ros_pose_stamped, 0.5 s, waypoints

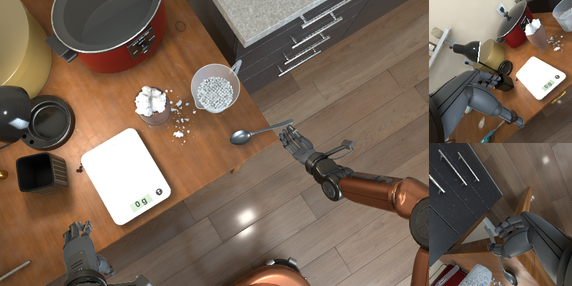R 574 -377 1, 100 6 0, 0 -1 -100, 24, tips 13 21 104, 18 58 105, 3 58 105, -11 58 102. L 548 146 306, 0 0 -100, -100 0 0, 81, tips 13 10 103, 18 -89 104, 3 -89 105, -11 -90 102. Camera 487 -66 1045, 16 -10 -98, -53 -85 1
right_pose: {position: {x: 0.5739, y: -0.3769, z: 0.0006}, orientation: {x: -0.519, y: 0.481, z: -0.487, w: 0.513}}
right_gripper: {position: 0.0240}
right_thumb: {thumb_x: 0.0126, thumb_y: 0.0211, thumb_z: 0.1042}
right_index: {index_x: 0.0175, index_y: 0.0576, index_z: 0.1050}
right_middle: {middle_x: 0.0033, middle_y: 0.0578, middle_z: 0.1054}
right_ring: {ring_x: -0.0109, ring_y: 0.0582, ring_z: 0.1018}
left_pose: {position: {x: 0.5476, y: 0.1458, z: 0.3060}, orientation: {x: 0.707, y: -0.707, z: 0.000, w: 0.000}}
left_gripper: {position: 0.0806}
left_thumb: {thumb_x: 0.0126, thumb_y: 0.0103, thumb_z: 0.1033}
left_index: {index_x: 0.0178, index_y: -0.0890, index_z: 0.1043}
left_middle: {middle_x: 0.0034, middle_y: -0.0895, middle_z: 0.1053}
left_ring: {ring_x: -0.0106, ring_y: -0.0901, ring_z: 0.1021}

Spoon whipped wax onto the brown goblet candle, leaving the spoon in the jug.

right_pose: {position: {x: 0.5899, y: -0.3828, z: -0.0068}, orientation: {x: -0.462, y: 0.536, z: -0.539, w: 0.456}}
right_thumb: {thumb_x: 0.0122, thumb_y: 0.0213, thumb_z: 0.1042}
right_index: {index_x: 0.0175, index_y: 0.0578, index_z: 0.1050}
right_ring: {ring_x: -0.0109, ring_y: 0.0583, ring_z: 0.1017}
left_pose: {position: {x: 0.5478, y: 0.1457, z: 0.3061}, orientation: {x: 0.707, y: -0.707, z: 0.000, w: 0.000}}
